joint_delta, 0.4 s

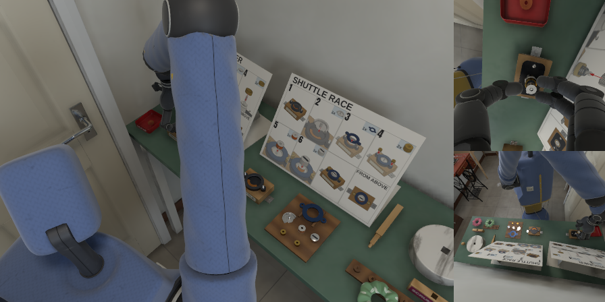R joints 147 -13 -137 101 -19 44 -141, 654 222 69, 1 0 -100, 98 -18 1, 22, tips 0 -23 159, 15 22 160, -15 22 160. Torso joints 455. Base. Camera -47 -351 930, 57 32 -76, 42 -90 -6

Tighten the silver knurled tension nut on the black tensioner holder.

R502501496504509497190501t500500500i500500500m500500500 B500500500
